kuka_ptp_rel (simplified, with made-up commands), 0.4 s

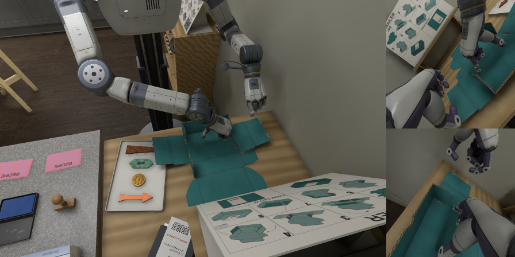R joints 57 -6 -91 63 69 -44 -15, 460 213 43, -1 -5 -100, 12 99 -5, 70, tips 15 -12 123, 15 101 125, 6 44 74, -10 40 66, -21 39 60. L joints -24 29 14 126 30 -57 -11, 418 357 113, 20 14 -97, -95 25 -16, 26, tips 16 -18 106, 16 -75 108, 6 -43 74, -10 -40 66, -22 -39 59. Torso joints 885. Base. Camera 899 -7 747, -57 15 -81, 23 97 2

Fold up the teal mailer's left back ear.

R: PTP_REL {A1 -0.29, A2 6.57, A3 -0.29, A4 8.41, A5 -5.52, A6 0.15, A7 8.14}
R: GRIP(51.7)
R: SET_thumb({thumb_x 0.2, thumb_y 14.8, thumb_z 0.2})
R: SET_index({index_x 0.1, index_y -14.2, index_z 1.8})
L: PTP_REL {A1 14.09, A2 9.16, A3 -6.41, A4 -15.26, A5 21.81, A6 -2.84, A7 -8.75}
L: GRIP(25.5)
